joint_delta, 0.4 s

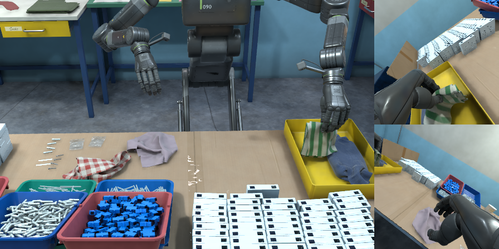R joints 9 50 -12 125 35 -55 33, 466 -249 163, 31 22 -93, 93 12 34, 44, tips 14 18 124, 21 76 125, 4 76 125, -13 77 121, -28 79 109. L joints 84 38 -99 60 73 -33 34, 693 284 130, 11 -10 -99, -99 1 -11, 0, tips 15 -39 126, 22 -54 126, 4 -52 127, -13 -48 122, -28 -49 109. Torso joints 297. Base. Camera 1726 -180 808, -85 3 -53, 4 100 -1

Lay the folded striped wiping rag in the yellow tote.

R500500500500500500500501t500500500i500500500m500500500r500500500l500500500 L483531488567399517597500t502476491i499513495m500509495r500500500l500499500 B500500500
